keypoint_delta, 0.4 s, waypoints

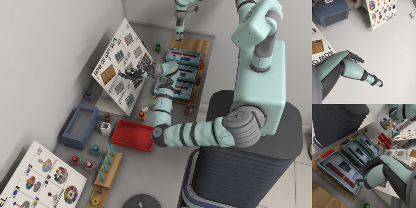R 131 990 1214, 9 98 19, -26 20 -94, 20, tips 13 23 105, 20 55 105, 5 55 105. L -102 770 760, -45 -83 -32, 85 -51 12, 47, tips 26 -1 106, 14 -84 105, 5 -37 62. Base. Camera 1142, 0 79 61, 100 0 0

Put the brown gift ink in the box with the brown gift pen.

R501500501498501495501500504t500500500i500499500m500500500 L500501500512493503487507499t487512497i500494498m500500499 B499500500
